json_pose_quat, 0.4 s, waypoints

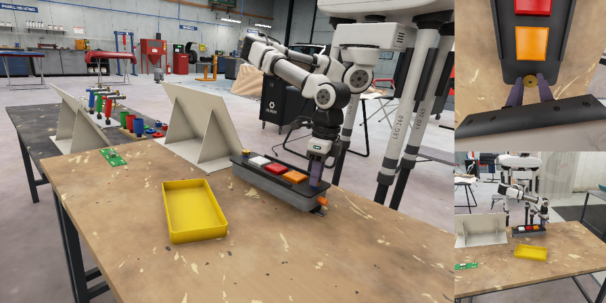R 600 129 93, 0 0 -100, -96 -29 0, 27. Base. Camera 1220 461 407, -62 -70 -36, -76 64 6
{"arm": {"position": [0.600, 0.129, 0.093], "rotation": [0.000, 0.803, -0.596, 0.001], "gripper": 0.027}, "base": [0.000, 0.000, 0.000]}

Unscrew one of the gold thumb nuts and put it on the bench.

{"arm": {"rotation": [0.000, 0.949, -0.316, 0.001], "gripper": 0.019}}
